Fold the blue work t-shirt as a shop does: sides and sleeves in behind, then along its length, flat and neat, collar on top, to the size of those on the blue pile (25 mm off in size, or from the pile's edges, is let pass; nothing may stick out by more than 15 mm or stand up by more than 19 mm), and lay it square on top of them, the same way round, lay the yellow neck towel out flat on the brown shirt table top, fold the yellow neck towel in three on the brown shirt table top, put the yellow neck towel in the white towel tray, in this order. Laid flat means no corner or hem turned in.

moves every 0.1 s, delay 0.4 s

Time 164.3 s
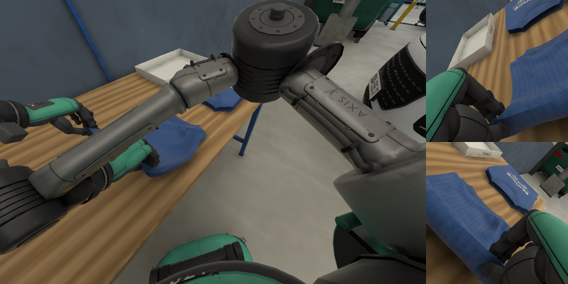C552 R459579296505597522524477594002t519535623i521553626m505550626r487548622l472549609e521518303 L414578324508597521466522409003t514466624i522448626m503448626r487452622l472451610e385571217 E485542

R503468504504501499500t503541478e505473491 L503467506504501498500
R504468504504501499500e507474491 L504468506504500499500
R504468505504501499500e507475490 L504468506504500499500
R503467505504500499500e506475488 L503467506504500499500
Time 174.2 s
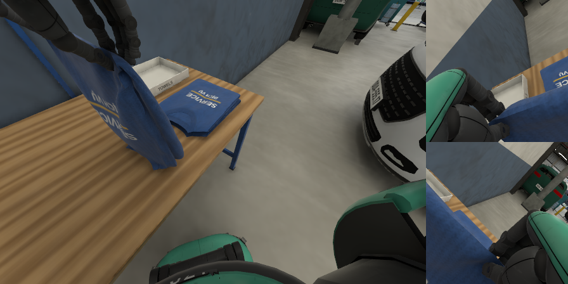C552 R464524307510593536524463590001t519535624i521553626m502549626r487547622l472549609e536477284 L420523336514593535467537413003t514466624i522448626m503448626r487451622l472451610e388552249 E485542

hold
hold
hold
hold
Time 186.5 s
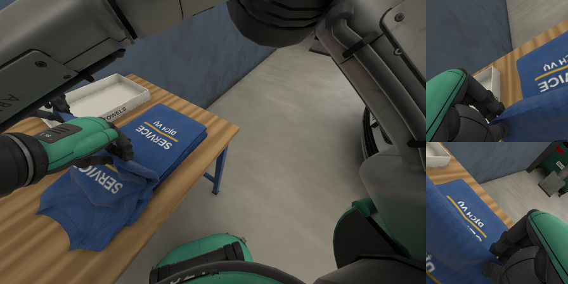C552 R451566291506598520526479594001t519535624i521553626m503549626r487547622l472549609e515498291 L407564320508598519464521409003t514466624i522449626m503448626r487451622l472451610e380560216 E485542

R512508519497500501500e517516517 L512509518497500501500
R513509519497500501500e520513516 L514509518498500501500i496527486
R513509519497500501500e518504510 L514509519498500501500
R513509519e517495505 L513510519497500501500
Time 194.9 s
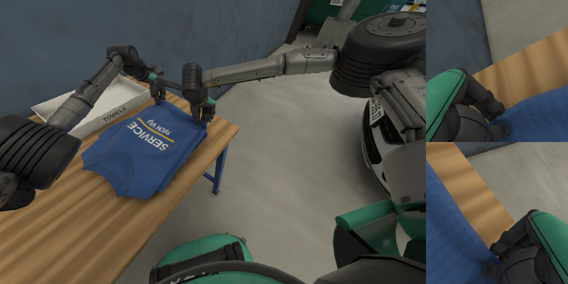C552 R491598351497599489526511596001t519535624i521553626m503549626r487547622l472549609e566522311 L447596380495599490464489407003t514467624i522449626m503448627r487451622l472451610e431550281 E485542

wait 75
L500503501
R500498499502500499500 L499500500501499499500
R498493497503500499500 L498495497503499498500
R496487494504500499500 L496489494504500498500
R494482491505500498500 L494483491505500498500
R493479487506500498500 L492480488506500497500
R492480485506500498500 L491480485506500497500
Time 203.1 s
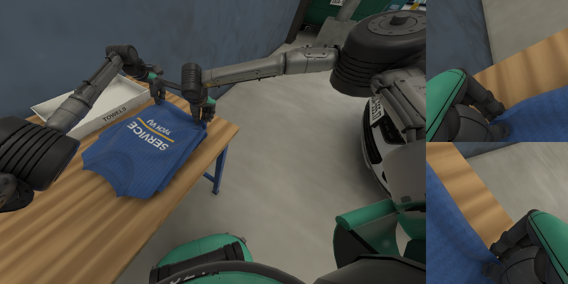C552 R491597351497600492526509596001t519535624i521553626m503549626r487547622l472549609e566521311 L447595380496600492464491407003t514467624i522449626m504448627r487451622l472451610e428552279 E485542

R491481484505500498500 L490481484505500498500
R490483483504500499500 L490482483504500498500
R489483483504500499500 L489484482503500498500
R488484482504500499500 L488484482503500498500
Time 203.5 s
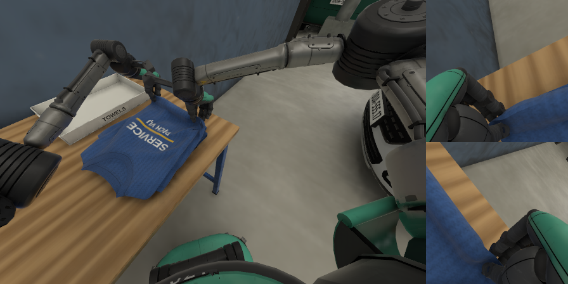C552 R488588346500600500526500597001t519535624i521553626m503549626r487547622l472549609e564516310 L444587375500600501464500407003t514467624i522449626m504448627r487451622l472451610e418558273 E485542

R487485480504500499500 L488485481503501498500e479503483
R487486479504500498500 L487486480504500498500
R486487478504501498500 L486487479504500498500
R486488478504501499500 L486489478503500498500m502516491
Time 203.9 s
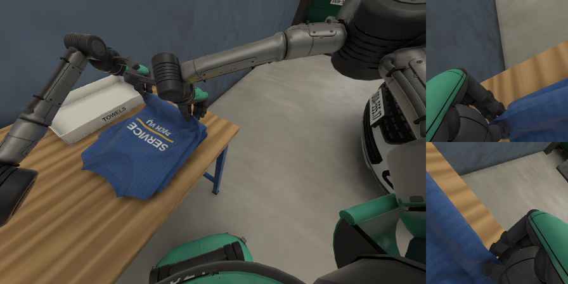C552 R484581339501600507526493596001t519535624i521553626m503549626r487547622l472549609e560512309 L440580368502600507464507407003t514466624i522449626m503448627r487451622l472451610e410562266 E485542

R486491479503500499500 L486490479503500498500
R487493480503500499500 L487492481503500499500
R490495484502500499500 L489495484502500499500
R493496488502500499500 L492497488501500499500
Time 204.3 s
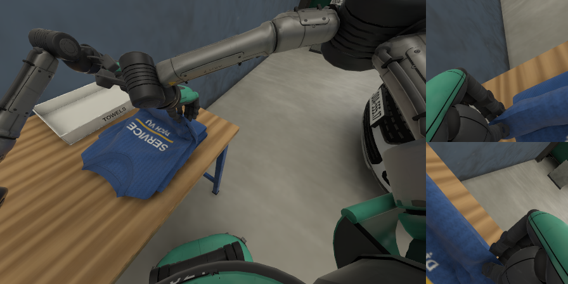C552 R478575330503599513526487596001t519535624i521553626m503549626r487547622l472549609e552509309 L434574359505599513465513407003t514466624i522449626m503448627r487451622l472451610e401564258 E485542

R496498494501500500500 L496498494
hold
hold
hold
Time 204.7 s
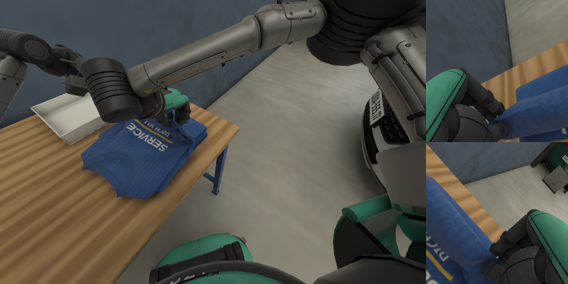C552 R473573324505598517526483595001t519535624i521553626m503549626r487547622l472549609e546507308 L429572353506598516465517408003t514466624i522449626m503448627r487451622l472451610e396566251 E485542

hold
hold
B498502500
B495505500
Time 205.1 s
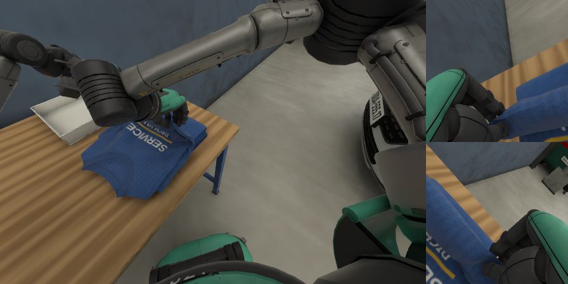C552 R473573323504598517526483595001t519535624i521553626m503549626r487547622l472549609e545507307 L429571352506599516465517408003t514466624i522449626m503448627r487451622l472451610e395566251 E485542

B492510500
B488514500
B484517500
B481520500
B479524500
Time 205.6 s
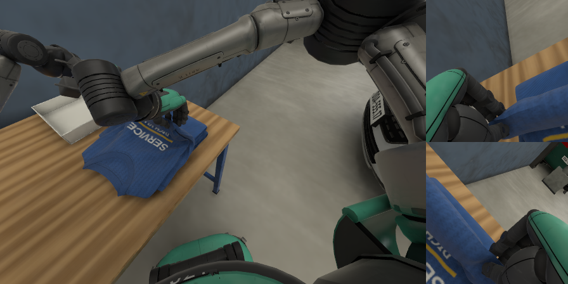C552 R473573323504599517526483595001t519535624i521553626m503549626r487547622l472549609e545507307 L429572352506599516465517408003t514466624i522449626m503448627r487451622l472451610e395566250 E485542

B476528500
B473530500
B470533500
B468535500
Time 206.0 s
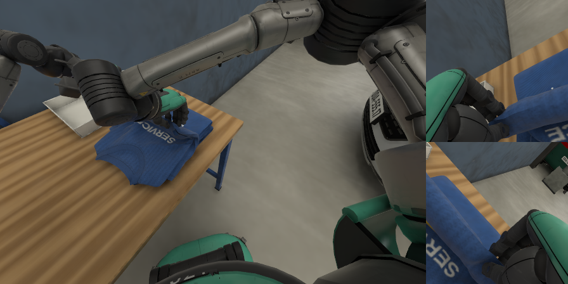C552 R473573323504599517526483595001t519535624i521553626m503549626r487547622l472549609e545507307 L429571352506599516465517408003t514466624i522449626m503448627r487451622l472451610e395566250 E485542

B466538500
B465539500
B464541500
B463542500
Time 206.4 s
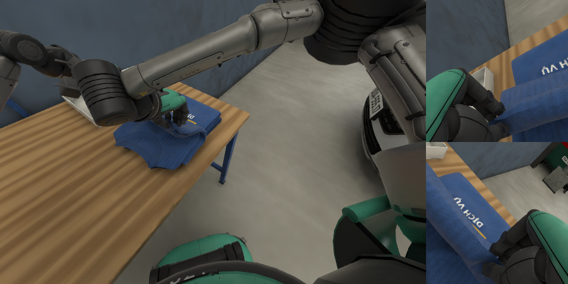C552 R473573323504599517526483595001t519535624i521553626m503549626r487547622l472549609e545507307 L429572352506599516465517408003t514466624i522449626m503448627r487451622l472451610e395566250 E485542

B462543500
B462543500
B462542500
B462542500
